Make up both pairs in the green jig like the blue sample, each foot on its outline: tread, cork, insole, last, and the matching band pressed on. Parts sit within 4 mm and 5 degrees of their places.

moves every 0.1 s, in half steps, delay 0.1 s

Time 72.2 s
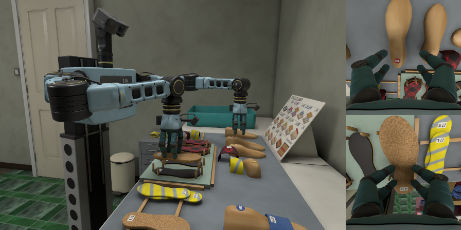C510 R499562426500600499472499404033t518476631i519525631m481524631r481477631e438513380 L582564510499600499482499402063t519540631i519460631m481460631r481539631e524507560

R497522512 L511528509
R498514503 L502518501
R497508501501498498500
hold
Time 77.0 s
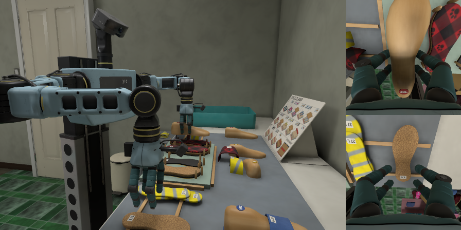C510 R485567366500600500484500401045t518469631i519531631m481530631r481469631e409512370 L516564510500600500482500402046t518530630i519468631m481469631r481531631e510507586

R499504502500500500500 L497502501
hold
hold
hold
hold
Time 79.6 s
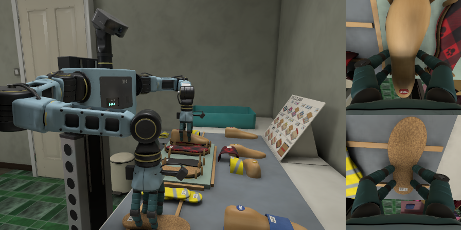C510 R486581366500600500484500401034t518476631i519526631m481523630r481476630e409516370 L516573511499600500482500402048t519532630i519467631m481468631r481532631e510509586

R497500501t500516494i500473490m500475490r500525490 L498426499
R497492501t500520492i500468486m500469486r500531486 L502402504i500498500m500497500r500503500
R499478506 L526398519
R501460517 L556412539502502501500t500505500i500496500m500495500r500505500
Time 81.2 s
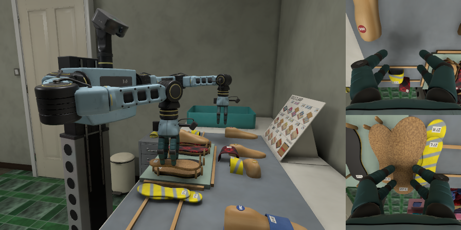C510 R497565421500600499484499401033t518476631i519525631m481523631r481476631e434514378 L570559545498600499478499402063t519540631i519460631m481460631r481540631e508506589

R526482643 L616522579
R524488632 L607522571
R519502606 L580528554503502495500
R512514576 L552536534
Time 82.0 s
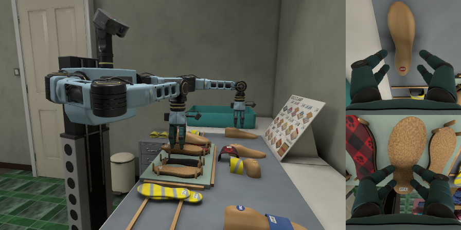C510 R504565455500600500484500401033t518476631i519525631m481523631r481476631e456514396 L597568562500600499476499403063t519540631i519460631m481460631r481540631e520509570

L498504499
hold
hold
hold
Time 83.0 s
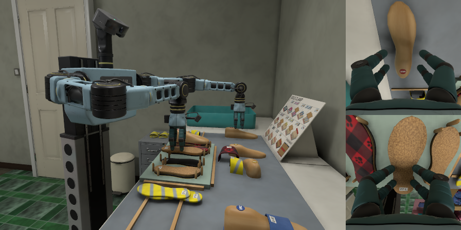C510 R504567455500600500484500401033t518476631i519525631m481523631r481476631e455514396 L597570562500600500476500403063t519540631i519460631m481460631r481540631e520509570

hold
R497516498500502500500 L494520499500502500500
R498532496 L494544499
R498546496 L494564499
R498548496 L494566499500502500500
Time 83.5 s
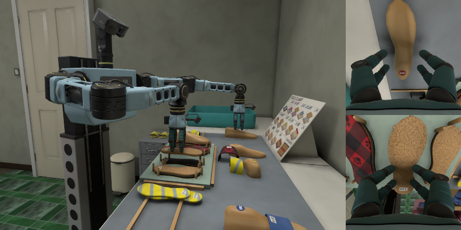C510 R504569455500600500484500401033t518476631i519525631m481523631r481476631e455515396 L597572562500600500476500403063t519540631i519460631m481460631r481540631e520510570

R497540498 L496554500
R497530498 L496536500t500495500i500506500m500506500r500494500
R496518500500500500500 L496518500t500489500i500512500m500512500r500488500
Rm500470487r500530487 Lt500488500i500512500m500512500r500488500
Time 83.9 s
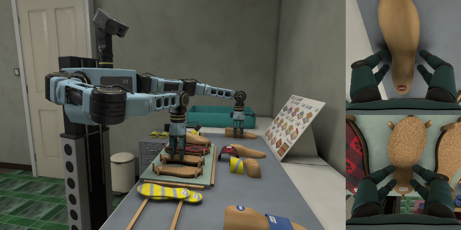C510 R504576455500600500483500401033t518476631i519525631m481523631r481476631e455519396 L596582562500600500475500403062t519539631i519461631m481461631r481539631e521514568

R497502501t500514495i500476491m500478491r500522491 L497502498t500488500i500512500m500512500r500488500
R498496499t500503499i500492498m500494498r500506498 Lt500496499i500506499m500506499r500495499
R499486497t500495500i500504500m500506500r500494500 Lt500488496i500519495m500520495r500483495
R499472494t500493500i500506500m500508500r500492500 L496498500t500480493i500531489m500532489r500471490
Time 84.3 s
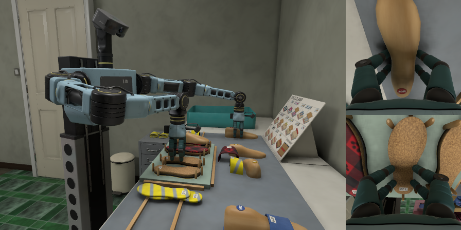C510 R504577455500600500483500401033t518476630i519525631m481523631r481476630e455519396 L596583562500600500475500403047t519531632i519467632m481467632r481531632e521515568

R496456488t500492501m500509501r500491501 L495480497t500478493i500533488m500534488r500468489
R493444477t500496501m500505501r500495501 L488458493
R491442461t500499500i500501500m500502500r500499500 L473430476
R488448450t500501500 L449412457
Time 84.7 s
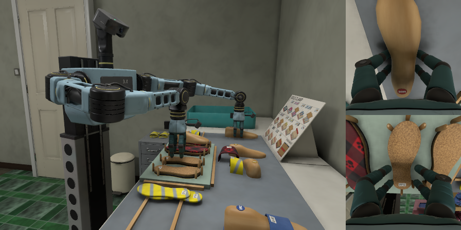C510 R504571453500600500483500401046t518468631i519530631m481531631r481469631e454516395 L596582562500600500475500403045t519531631i519469631m481468631r481530631e520514569

R487458440r500501500 L422408433
R487468433 L401420413
R488476429 L384438398
R486482428 L377454391
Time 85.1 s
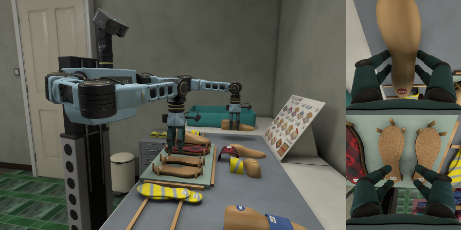C510 R503563444500600500483500401045t518469631i519531631m481531631r481469631e449513389 L586568552501600500475500403045t519531631i519469631m481468631r481530631e514509581

R487486426 L373464386
R487490426 L371470385e489490510
R487494426 L371474385e501492498
R487498426 L371474385e510490487
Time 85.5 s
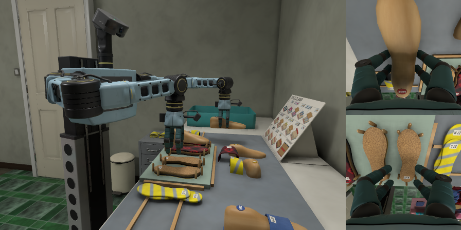C510 R501561432500600500483500401045t518469631i519531631m481531631r481469631e442512383 L566562534501600501475501403045t519531631i519469631m481468631r481530631e510507587

R487500426 L371474385e518492478
R487498426 L371474385e527488465
R487498426500498500500 L371474385e536488449
R487498426 L373476386e542484436
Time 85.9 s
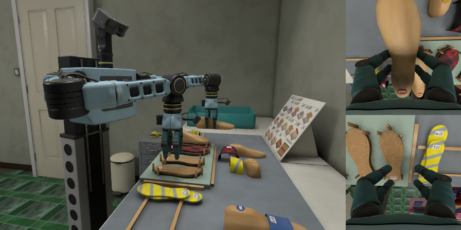C510 R499561420500600500483500401045t518469631i519531631m481531631r481470631e435511378 L546558515501600500475501403045t519531631i519469631m481468631r481530631e512506584

R487500426 L373478386e546480422
R486500428 L373482386
R486504428 L380500393
R487510431 L394518406
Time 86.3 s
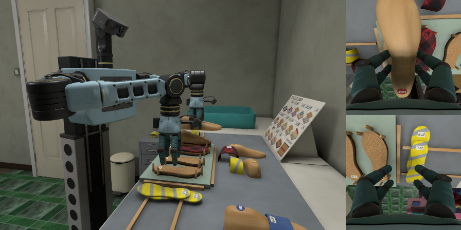C510 R497561408500600501484501401045t518469631i519531631m481531631r481470631e428511375 L525555497501600501475501403045t519531631i519469631m481468631r481530631e519503573

R490520444 L422540433
R493526463 L451550458
R495526481 L475546480
R497520493 L488536493
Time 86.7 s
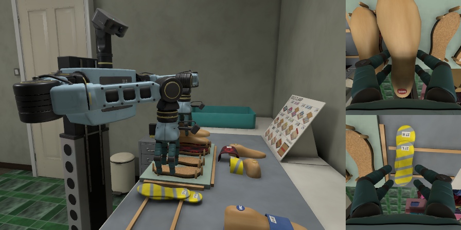C510 R496564398500600501484501401045t518469631i519531631m481531631r481470631e423512373 L511560484501600501475501403045t519531631i519469631m481468631r481530631e524503559

R498514499 L496520500
L497510501
hold
L497500501
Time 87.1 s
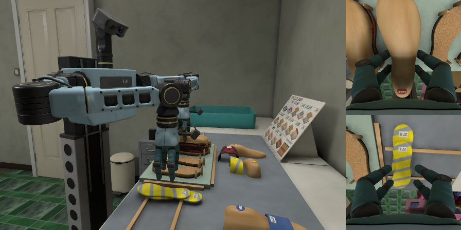C510 R496567397500600500484500401045t518469631i519531631m481531631r481470631e423513373 L510565483500600500475500403045t519531631i519469631m481468631r481530631e524506558

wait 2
L499498502
hold
R498498503 L501498503
L502498504
hold
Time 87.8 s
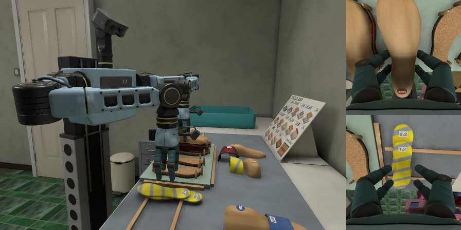C510 R496567397500600500484500401045t518469631i519531631m481531631r481470631e423513373 L510565483500600500475500403045t519531631i519469631m481468631r481530631e524506558

hold
hold
R499522502498500499500 L497510501
R498546503 L496522502502500501500
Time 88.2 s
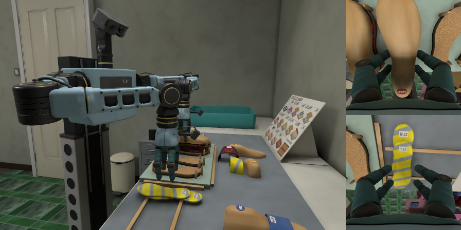C510 R496567397500600500484500401045t518469631i519531631m481531631r481470631e423513373 L511565483500600500475500403045t519531631i519469631m481468631r481530631e524506558

R498566503 L496532502
R498568503 L496534502
R496556502 L496530502
R496536502t500506500i500494500m500494500r500506500 L497522501499500502500
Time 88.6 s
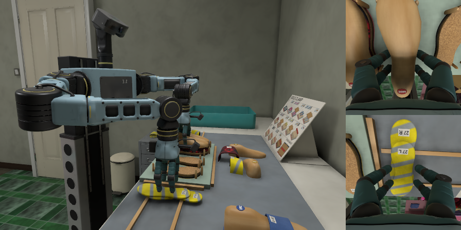C510 R496577397500600500484500401045t518469631i519531631m481531631r481470631e423517373 L510570483499600501475501403045t519531631i519469631m481468631r481530631e524508558

R499518502t500502500i500497500m500497500r500503500 L497514501
Rt500509498i500486497m500486497r500514497 L499508502t500484497i500525493m500526493r500476493
Rt500513497i500481495m500481495r500520495 Lt500495499i500509498m500509498r500492498
Rr500519495 L499496502t500501500i500499500m500499500r500501500
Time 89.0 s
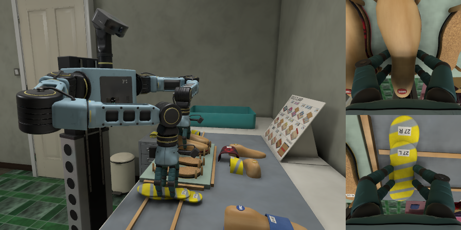C510 R496580397500600500484500401033t518475630i519524630m481525630r481475630e423518374 L510573483499600500475500403045t519531631i519469631m481468631r481530631e524509558

Rt500509497i500483495m500482495r500519494 L497484501t500503500i500497500m500497500r500503500
R497502501t500510497i500482494m500481494r500520494 L497468501t500504500i500496500m500496500r500504500
R497498501t500511497i500481494m500480494r500521494 L498448499
R497492501t500512496i500479493m500479493r500523492 L500432500t500502500i500497500r500503500e499468502
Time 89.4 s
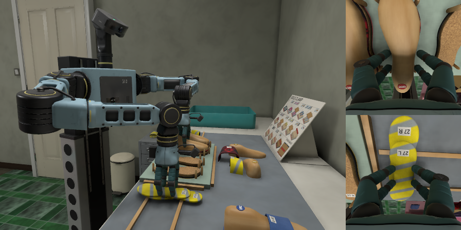C510 R496580397500600500484500401030t518477630i519524630m481525630r481475630e423518374 L510570483499600500475500403052t519535631i519466631m481465631r481534631e524509558

R499476502500504500500t500513496i500478492m500477492r500524492 L504422500e498462503
R499458506500510500500i500477492m500476492r500525491 L513420501
R501442522500530500500t500514495i500476491m500475491r500526490 L534436502
R504436535500552500500t500515495i500474490m500473490r500527490 L556456504t500501500
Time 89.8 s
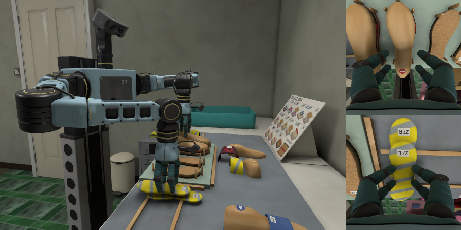C510 R496576398500600500481500402030t518477630i519524630m481525631r481475631e423518373 L512558483499600500475500403055t519536631i519464631m481464631r481536631e524503559

R506446551500576500500t501516494i500473489m500472489r500528489 L572478505
R509460562500594500500t501517494i500472489m500471488r500529488 L580494505r500501500
R509476569500604500500t501518493i500471488m500470487r500530487e534494514 L584502505
R508484571501608498500i500470487m500469486r500531486e539494517 L584508505499498497500
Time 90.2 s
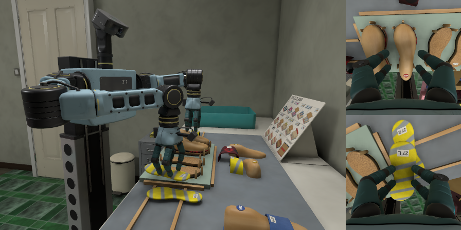C510 R497568406500600500441500419030t518477630i519524630m481525631r481475631e426515374 L523554484498600500475500403056t519537631i519464631m481464631r481536631e523502560

R508488571501610498500 L582510504
R508490571501610498500 L582512504
R508490571502612501500 L582512504
R510490572502610501500 L582512504
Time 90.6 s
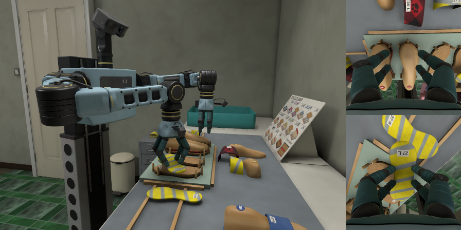C510 R499566417501600499405500469030t518477630i519524630m481525631r481475631e432515377 L538556484498600500476500403056t519537631i519464631m481464631r481536631e524503559

R510492572502610501500 L582512504
R510490572501610498500 L582512504
R508490571501612498500 L582510504
R508490571501612498500 L582510504
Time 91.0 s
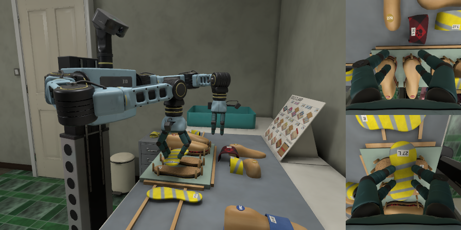C510 R501564429500600499405501531030t518477630i519524630m481525631r481475631e440516382 L552558485498600500476500403056t519537631i519464631m481464631r481536631e524504557

R508492571503612499500 L582510504
R508492571503610499500 L582512504
R508490571502610501500 L582512501500500496500
R507490568502610501500 L581514503
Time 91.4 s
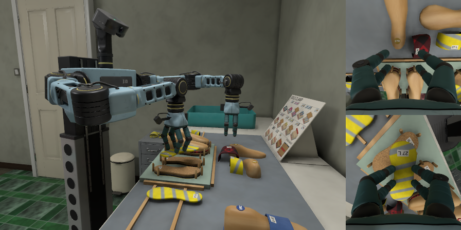C510 R503563441501600499442501581030t518477630i519524630m481525631r481475631e447517387 L566560485498600500476500403056t519537631i519464631m481464631r481536631e525505551

R508492566503606499500 L576520502
R507498561501596498500 L567530502
R504508550501576498500 L545538500
R502520534500556500500 L522542499499500497500
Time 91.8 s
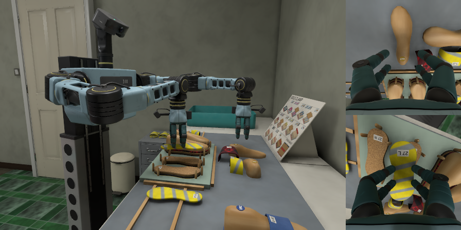C510 R504562452500600499497501600030t518477630i519524630m481525631r481475631e454517394 L578564486499600500476500403056t519537631i519464631m481464631r481536631e526507543

R499526521501532498500 L507536500
R497524508501516498500 L498528499
R496518502
L497508498
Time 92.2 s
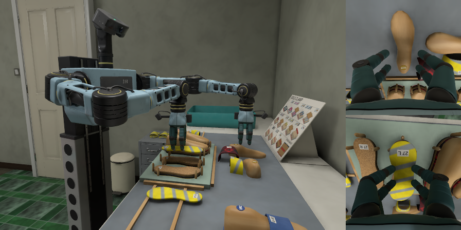C510 R505566455500600499516501599030t518477630i519524630m481525631r481475631e456519397 L581570486500600500476500403056t519537631i519464631m481464631r481536631e526509540

hold
hold
R498500499
hold
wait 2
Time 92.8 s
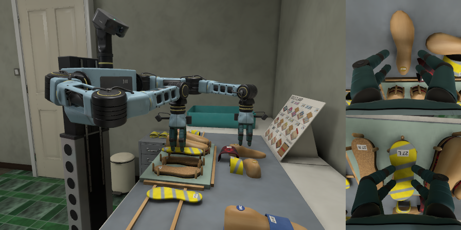C510 R505567455501600500516500599030t518477630i519524630m481525631r481475631e455520397 L581570486500600500476500403056t519537631i519464631m481464631r481536631e526510540

hold
R497500498 L496496500
L494496499
hold
L496498500
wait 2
R497510498502502501500
R497522498
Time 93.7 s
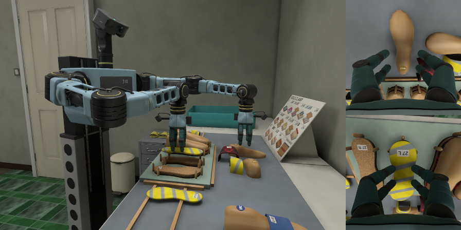C510 R505567455501600500516500599030t518477630i519524630m481525631r481475631e455520397 L580570485500600500476500403056t519537631i519464631m481464631r481536631e526510540

R497530498501504503500
R497532498
R496530500
R496526500
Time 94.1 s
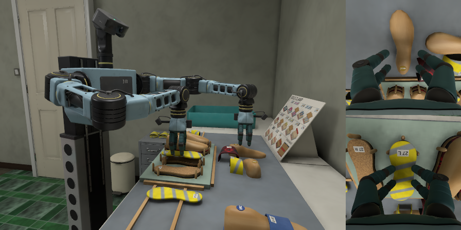C510 R505571455499600500518500598030t518477630i519524630m481525631r481475631e455522397 L580570485500600500476500403056t519537631i519464631m481464631r481536631e526510540

R497516501
R498508499m500469487r500531487
Rt501513496i500478492m500477492r500523492
R498496499t501501499i500494498m500493498r500507498
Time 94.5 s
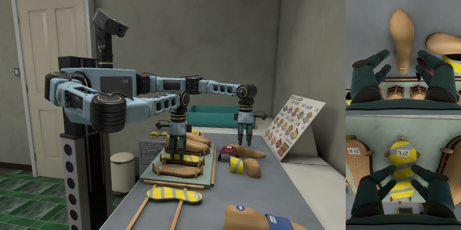C510 R504575455499600500518500598030t518477630i519524630m481525631r481475631e455524397 L580570485500600500476500403056t519537631i519464631m481464631r481536631e526510540

R497480498t501493501i500505501m500504500r500496500
R496460491t500492501i500507501m500506501r500494501
R497440467t500492501i500509501m500507500r500493500
R498428438500502500500t500497500i500505500m500504500r500495500
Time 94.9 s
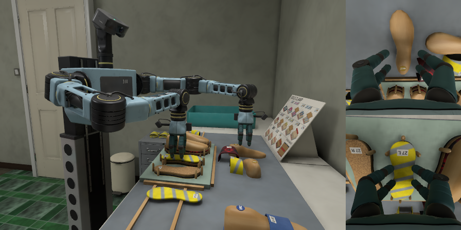C510 R504573455499600500518500598037t519472631i519526631m481527631r481474631e454523397 L580570485500600500476500403056t519537631i519464631m481464631r481536631e526510540

R498434405500504500500i500502500r500498500
R498450379500506500500
R498472362
R498488355500506500500
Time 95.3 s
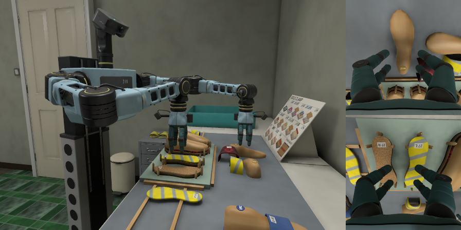C510 R505562441500600500520500598045t519469631i519531631m481531631r481469631e449518389 L580570485500600500476500403056t519537631i519464631m481464631r481536631e526510540

R497500352498506499500
R497506352498506499500
R498510360498506499500
R498514370
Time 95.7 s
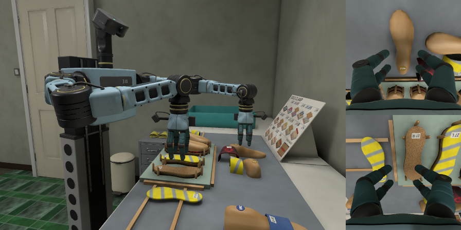C510 R504561417500600501523499597045t519469631i519531631m481531631r481469631e438517380 L580570485500600500476500403056t519537631i519464631m481464631r481536631e526510540

R498522397497504501500
R498530428
R496530460
R497526482
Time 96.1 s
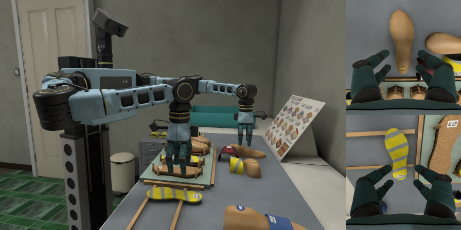C510 R504564399500600501525499597045t519469631i519531631m481531631r481469631e431517377 L580570485500600500476500403056t519537631i519464631m481464631r481536631e526510540

R499518494
hold
R499504502
hold
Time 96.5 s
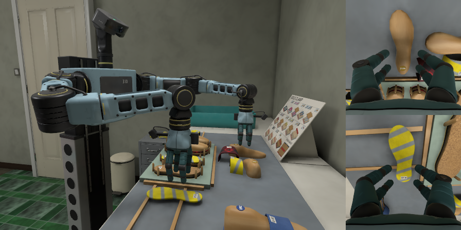C510 R504568396499600500525500597045t519469631i519531631m481531631r481469631e430518377 L580570485500600500476500403056t519537631i519464631m481464631r481536631e526510540

hold
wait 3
R498498503
hold
hold
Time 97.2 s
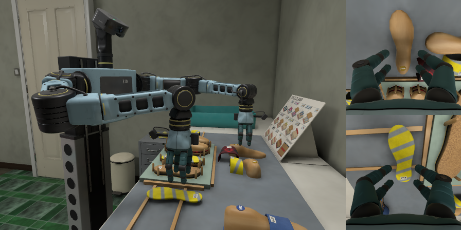C510 R504568396499600500525500597045t519469631i519531631m481531631r481469631e431518377 L580570485500600500476500403056t519537631i519464631m481464631r481536631e526510540

hold
R499524502501502498500
R498546503e499512502
R496566502501504498500
R496568502
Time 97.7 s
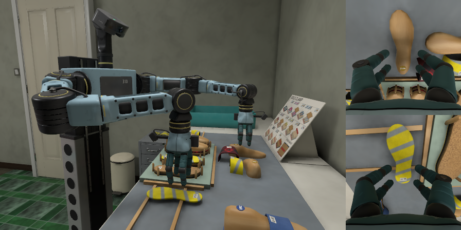C510 R505572397500600500526500597045t519469631i519531631m481531631r481469631e430519377 L580570485500600500476500403056t519537631i519464631m481464631r481536631e526510540

R497554501
R499538502t500505500i500494500m500495500r500506500
R499518502t500502500i500497500m500497500r500503500
Rt500508498i500486497m500487497r500514497
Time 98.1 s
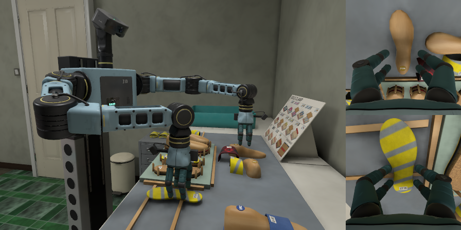C510 R504581397500600501527499596044t519470631i519530631m481530631r481470631e430522377 L580570485500600500476500403056t519537631i519464631m481464631r481536631e526510540

Rt500504500i500495500m500496500r500505500
R497504501m500496501
Rt500500501i500498500m500499501r500502500
Rt500509498i500486496m500486496r500514496
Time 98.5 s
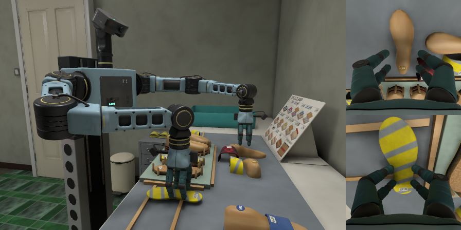C510 R504582397500600500527500596034t519474631i519524631m481523631r481476631e430522377 L580570485500600500476500403056t519537631i519464631m481464631r481536631e526510540

Rt500517495i500474490m500475490r500526490
Rt500521493i500469486m500470486r500531486
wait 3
R497504501
R497500501
R497494501
R498480503500494500500
R497464508500484500500
R495454516500460500500
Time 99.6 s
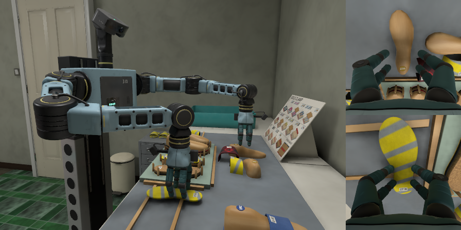C510 R504580397500600500526500597033t518474631i519524631m481523631r481476631e430522377 L580570485500600500476500403056t519537631i519464631m481464631r481536631e526510540

R493456526500436500500
R492464535500410500500
R492472540498394499500
R493476542498384499500
